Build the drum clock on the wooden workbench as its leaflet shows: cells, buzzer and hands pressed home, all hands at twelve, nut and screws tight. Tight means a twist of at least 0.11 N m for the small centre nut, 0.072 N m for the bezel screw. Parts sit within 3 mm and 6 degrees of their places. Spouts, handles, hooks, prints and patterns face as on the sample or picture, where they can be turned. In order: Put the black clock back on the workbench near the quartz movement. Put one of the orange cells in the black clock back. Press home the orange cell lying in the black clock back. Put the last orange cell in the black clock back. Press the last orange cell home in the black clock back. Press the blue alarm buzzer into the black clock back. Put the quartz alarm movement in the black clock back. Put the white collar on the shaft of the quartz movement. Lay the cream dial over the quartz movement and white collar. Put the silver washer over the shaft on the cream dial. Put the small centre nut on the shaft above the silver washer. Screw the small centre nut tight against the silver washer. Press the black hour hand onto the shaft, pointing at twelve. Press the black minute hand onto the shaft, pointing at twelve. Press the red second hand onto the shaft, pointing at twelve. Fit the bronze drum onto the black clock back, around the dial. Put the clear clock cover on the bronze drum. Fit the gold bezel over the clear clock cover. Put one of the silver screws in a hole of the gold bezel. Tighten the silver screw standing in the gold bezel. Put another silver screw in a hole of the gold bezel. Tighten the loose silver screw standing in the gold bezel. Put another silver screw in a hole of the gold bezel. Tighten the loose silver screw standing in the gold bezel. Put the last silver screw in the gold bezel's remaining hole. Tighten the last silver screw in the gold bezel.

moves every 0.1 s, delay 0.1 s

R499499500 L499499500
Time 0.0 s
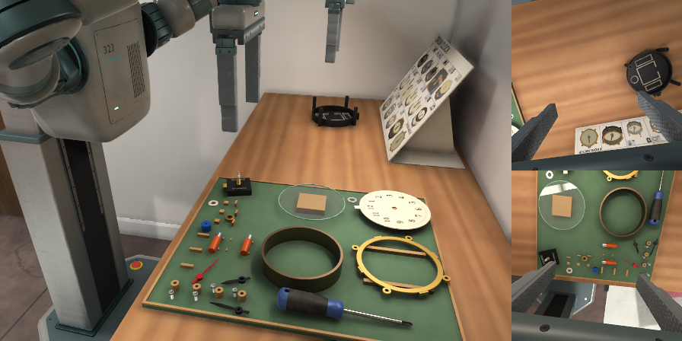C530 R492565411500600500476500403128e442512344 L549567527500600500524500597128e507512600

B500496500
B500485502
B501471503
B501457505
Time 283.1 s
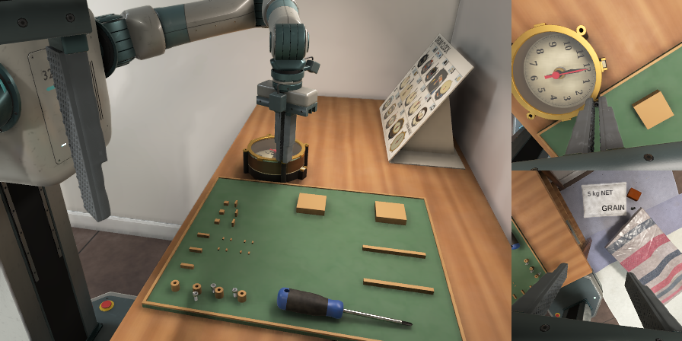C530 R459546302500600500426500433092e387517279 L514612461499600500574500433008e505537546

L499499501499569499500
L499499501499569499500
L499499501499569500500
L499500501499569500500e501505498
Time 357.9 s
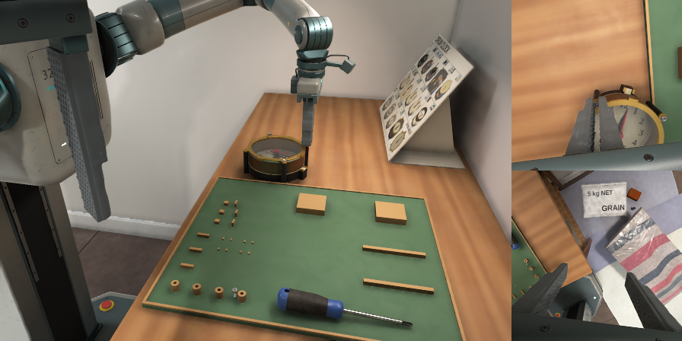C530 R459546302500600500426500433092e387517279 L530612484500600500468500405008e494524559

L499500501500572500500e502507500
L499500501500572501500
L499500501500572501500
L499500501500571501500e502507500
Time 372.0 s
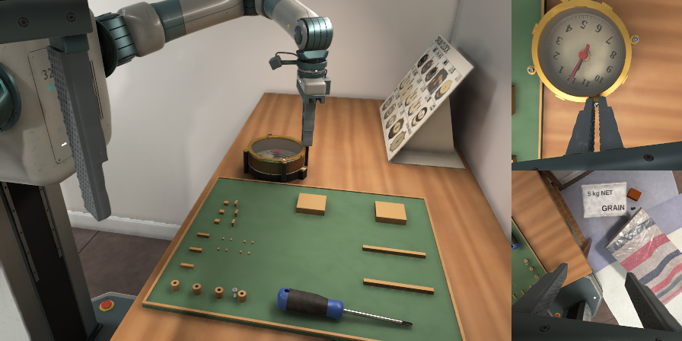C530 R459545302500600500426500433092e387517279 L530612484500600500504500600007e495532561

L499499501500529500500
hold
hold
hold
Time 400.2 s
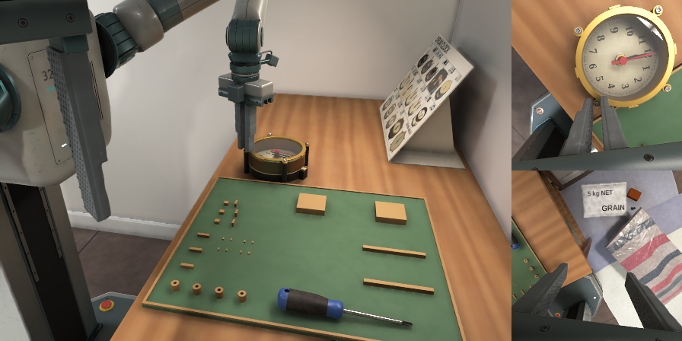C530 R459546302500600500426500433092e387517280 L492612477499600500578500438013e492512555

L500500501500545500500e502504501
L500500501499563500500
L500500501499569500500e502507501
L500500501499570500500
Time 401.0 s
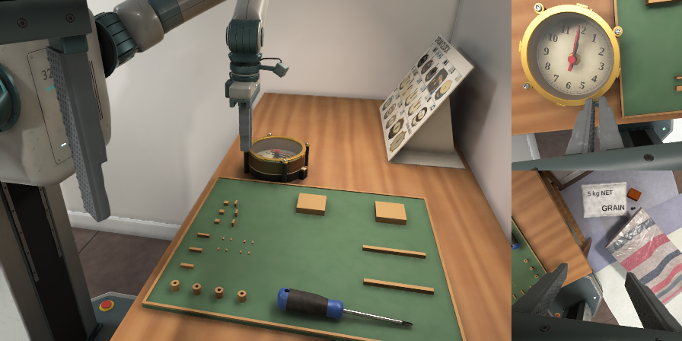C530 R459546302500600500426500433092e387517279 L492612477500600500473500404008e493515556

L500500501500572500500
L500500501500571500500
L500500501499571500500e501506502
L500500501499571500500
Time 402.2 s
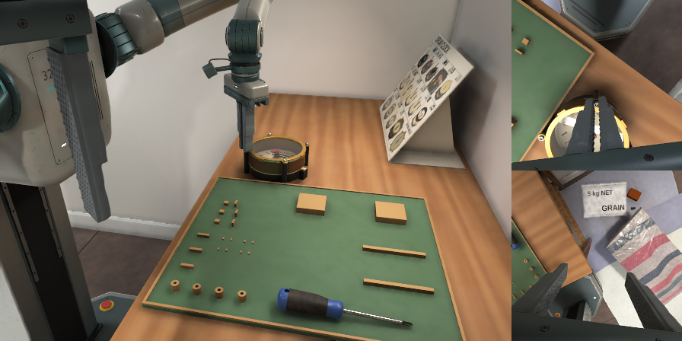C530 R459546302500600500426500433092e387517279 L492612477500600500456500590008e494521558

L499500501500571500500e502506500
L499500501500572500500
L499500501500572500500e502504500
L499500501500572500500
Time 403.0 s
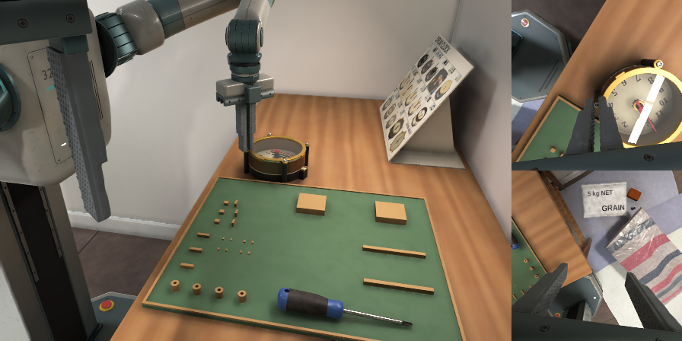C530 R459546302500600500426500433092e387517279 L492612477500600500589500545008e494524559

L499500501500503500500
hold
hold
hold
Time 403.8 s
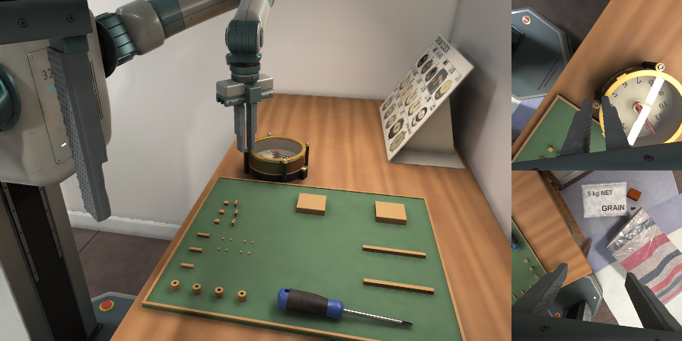C530 R459546302500600500426500433092e387517279 L492613477500600500579500562013e494524559

L500499501500430500500e499494498
L499499501500429500500
L499499500500429500500
L499499500500429500500e500495498
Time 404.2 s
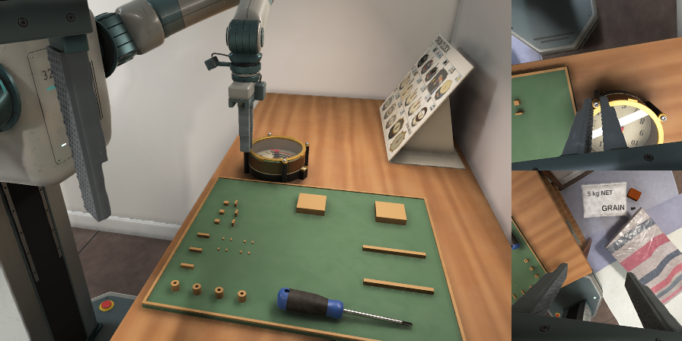C530 R459545302500600500426500433092e387517279 L492612477500600500512500599013e494522559

L499500501500429500500
L499499501500429500500e499493497
L499500501500429500500
L499499501500429500500e499495497
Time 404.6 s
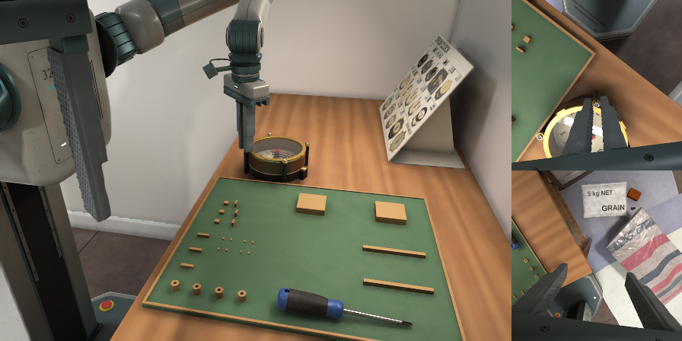C530 R459546302500600500426500433092e387517279 L492612477499600500437500578013e494521558

L499499501500429500500
L499499501500429500500e499495497
L499499501500429500500
L500500501500429500500e499493497
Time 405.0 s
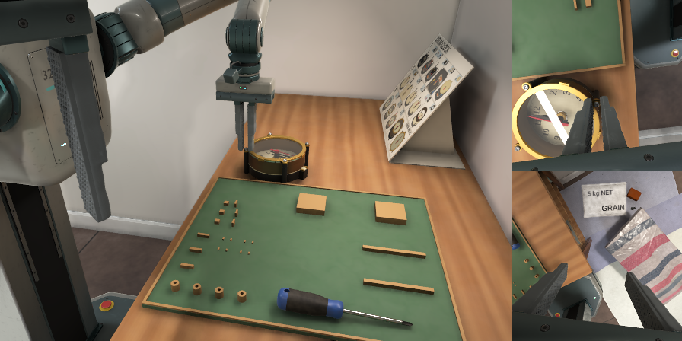C530 R459546302500600500426500433092e387517279 L492612477500600500400500509013e493519558

L500499500500429500500
L500499500501429500500
L499499501501429500500e500493496
L499500501500429500500
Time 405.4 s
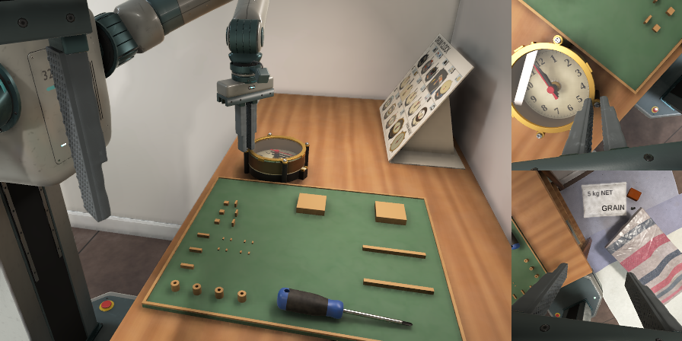C530 R459546302500600500426500433092e387517279 L492612477499600500424500435013e493517557

L499500501500429499500e499492497
L499499501500429500500
L499499501500429500500e499491496
L499499501500428500500
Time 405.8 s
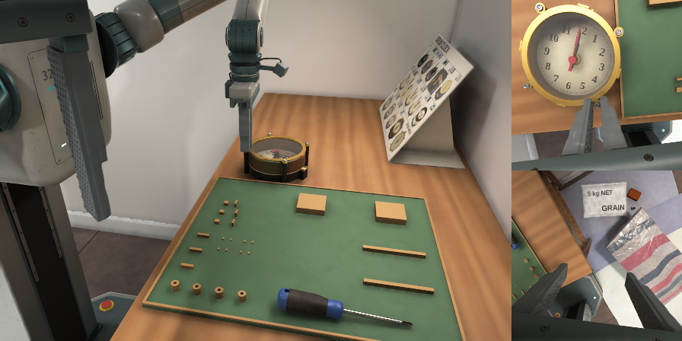C530 R459545302500600500426500433092e387517279 L492612477500600500494500400013e492515556

L499499501500429500500
L499500501500432500500e499493496
L499500501500451500500
hold
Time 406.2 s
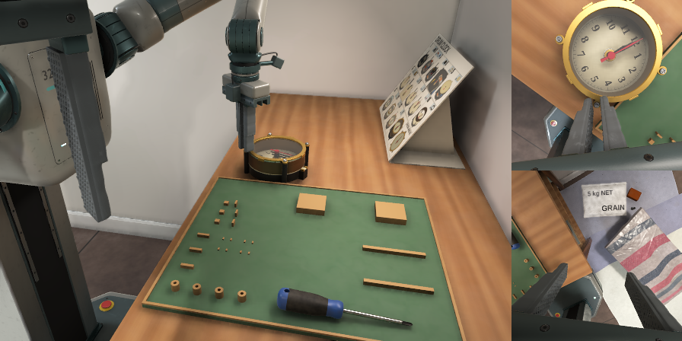C530 R459546302500600500426500433092e387517279 L492612477500600499566500425013e492513556

hold
L499499501500497500500
hold
hold
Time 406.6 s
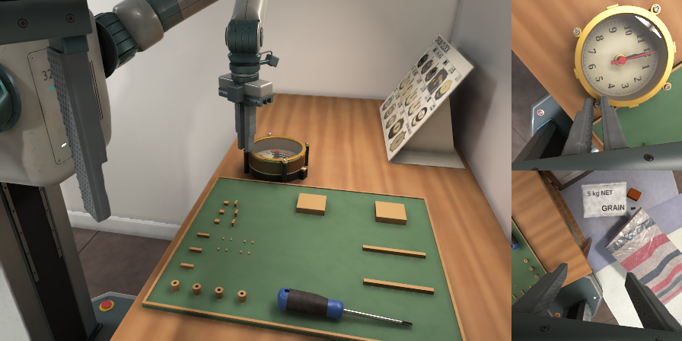C530 R459546302500600500426500433092e387517279 L492612477500600500577500436013e492511555

hold
L500499500500522500487
L500499500500544500500
L500500501500562500500e503508501
L500500501500568500500
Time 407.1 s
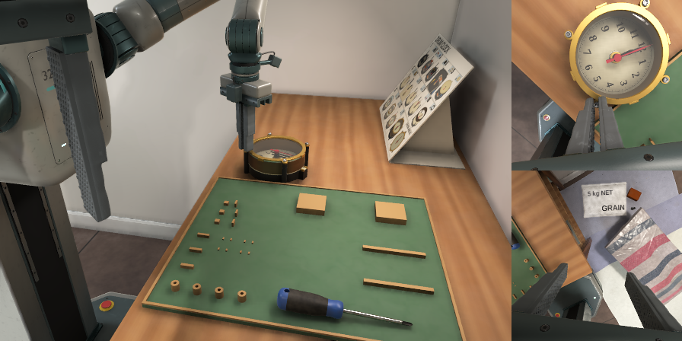C530 R459546302500600500426500433092e387517279 L492612477500600500563500423008e492512555

L500500501500570500500e502506502
L500500501499570500500
L500500501499571500500e501506502
L499500501499571500500
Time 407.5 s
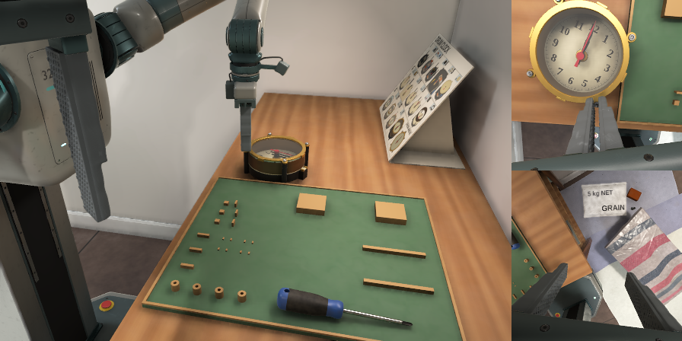C530 R459546302500600500426500433092e387517279 L492612477499600500491500400007e493515556

L499500501500571499500
L499500501500571499500e502506501
L500500501499571500500
L500500501499570500500e500505502
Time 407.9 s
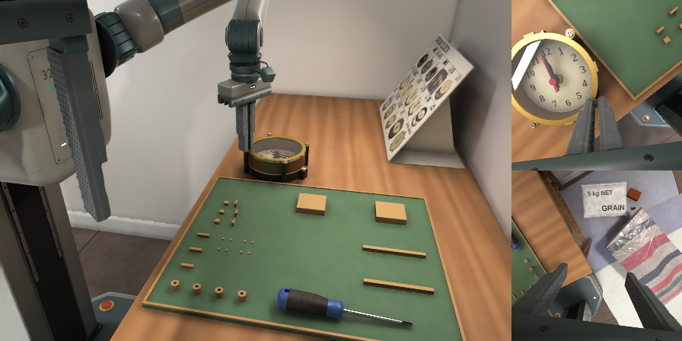C530 R459546302500600500426500433092e387517279 L492612477500600500423500437007e493517557

L500500501500570500500
L500500501500570500500
L500500501500571500500e502505500
L500500501500571500500
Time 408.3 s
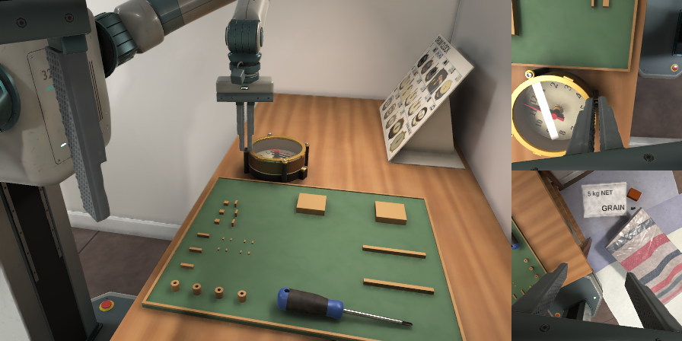C530 R459546302500600500426500433092e387517279 L492612477500600500401500511007e493519557

L500500501500571500500e501503502
L500500501500571500500
L500500501499571500500e501506500
L500500501499571500500
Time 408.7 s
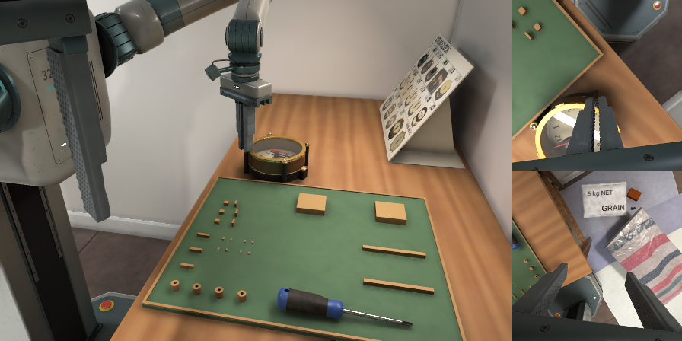C530 R459546302500600500426500433092e387517279 L492612477500600500438500579007e494520558

L500500501499570500500e501505501
L500500501500570499500
L500500501500571499500e501503501
L500500501500571499500
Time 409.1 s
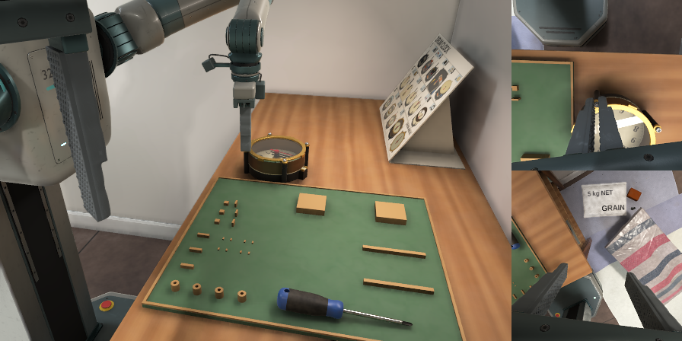C530 R459545302500600500426500433092e387517279 L492612477499600500513500599007e494522559

L500500501500571500500
L500500501500567500500e501504502
L500500501500548500500
L500500501500527500500
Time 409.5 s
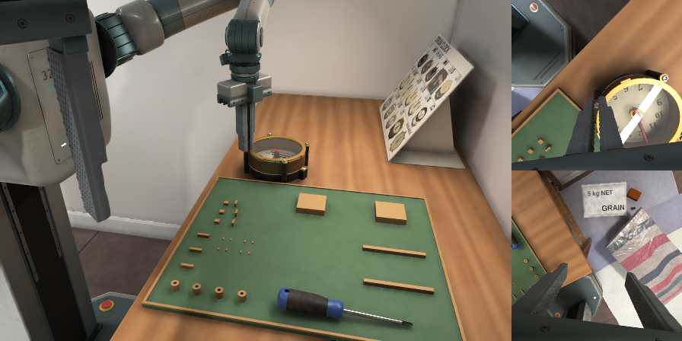C530 R459546302500600500426500433092e387517279 L492612477500600500580500560007e494524559

hold
hold
hold
hold
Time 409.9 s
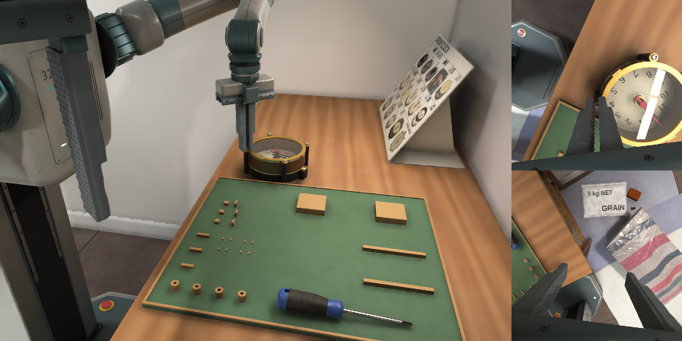C530 R459546302500600500426500433092e387517279 L492612477500600500592500540007e494524559

L500500501500478500510
L500500501500456500506e500498499
L500500501500439500500
L499500500500433499500e500494499
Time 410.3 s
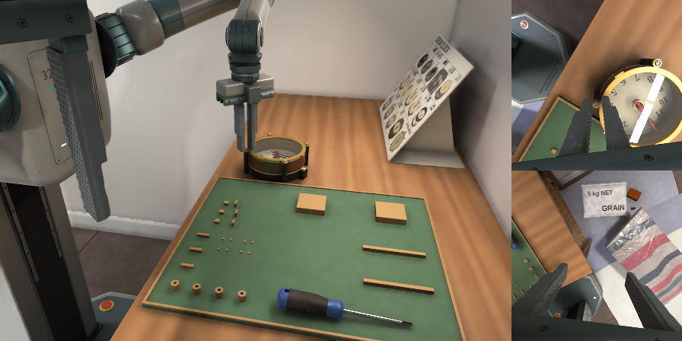C530 R459546302500600500426500433092e387517279 L492612477500600500583500556014e494524559

L498499500500431499500
L498499500500431500500e500495498
L499499501500431500500
L500500501500431500500e500496499
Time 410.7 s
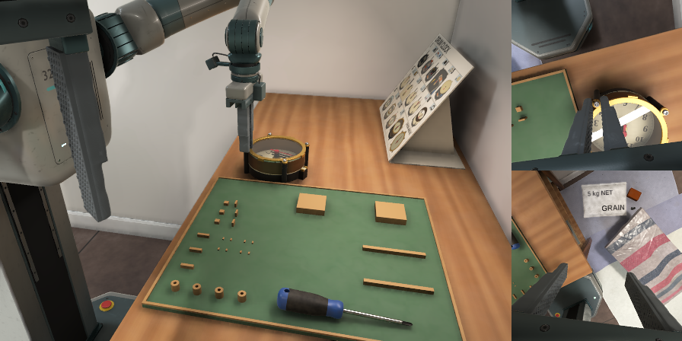C530 R459546302500600500426500433092e387517279 L492612477500600500521500598013e494522558

L500500501500431500500
L499499501500430500500e499494498
L499499501500430500500
L499499501500430500500e499494497
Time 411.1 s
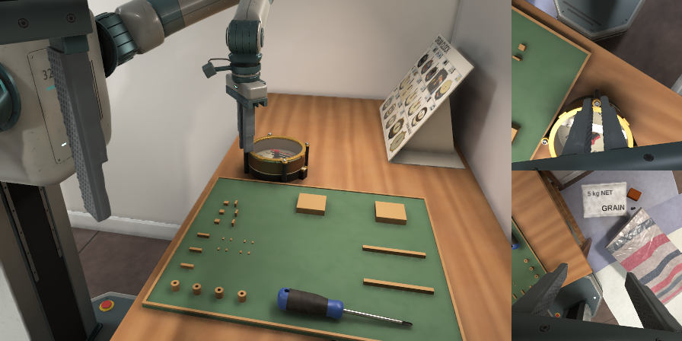C530 R459546302500600500426500433092e387517279 L492613477500600500446500584013e494521558

L499499501500431500500
L499499501500431499500e499494498
L499500501500431499500
L499500501500431500500e499493497
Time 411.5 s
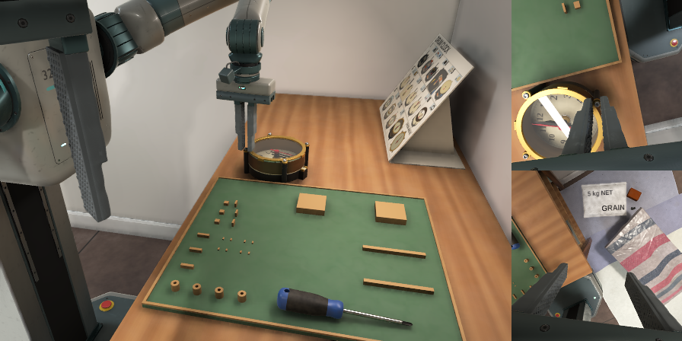C530 R459546302500600500426500433092e387517279 L492612477500600500402500522013e493519558

L499499500500431500500
L500499500500430500500
L499499501500430500500e499494497
L499500501500430500500
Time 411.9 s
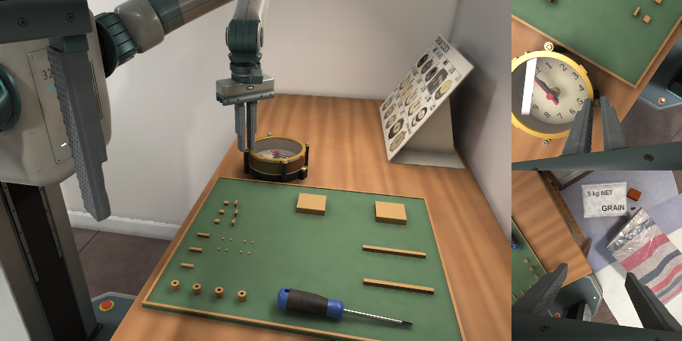C530 R459545302500600500426500433092e387517279 L492612477500600500421500439013e493517557

L499499501500431500500
L499499501500431500500e499494497
L499499501500431500500
L499499501500431500500e499492496
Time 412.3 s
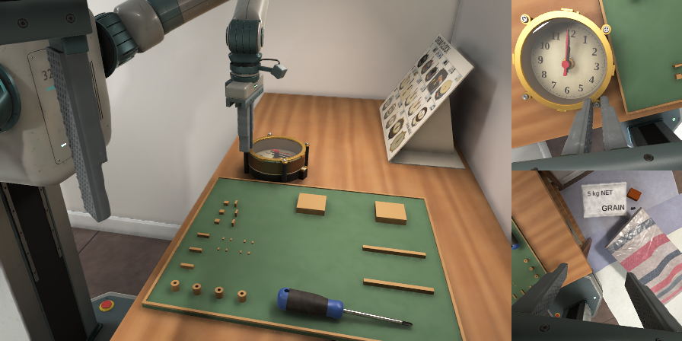C530 R459546302500600500426500433092e387517279 L492612477499600500477500403013e493515557

L499500501501431500500
L499500501501434500500
L499500501500452500500e499494496
L499499501500473499500
